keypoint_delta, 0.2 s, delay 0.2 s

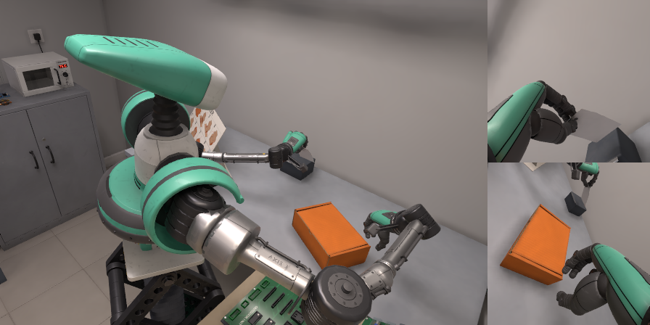R 417 667 661, 10 99 10, -17 -8 98, 30, tips 15 25 124, 24 69 125, 6 70 125, -10 40 66, -21 39 60. L 276 644 1153, 34 63 69, -47 75 -45, 0, tips 15 -40 124, 23 -52 125, 7 -51 125, -10 -43 56, -22 -42 51. Base. Camera 843, 3 54 84, 100 -5 0

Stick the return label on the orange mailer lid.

R500500500500499505501500496t500500500i500501500m500500500r500500500l500500500 L507490392526485501527483497t499493498i499504499m499504498r500500501l501500501 B500500500
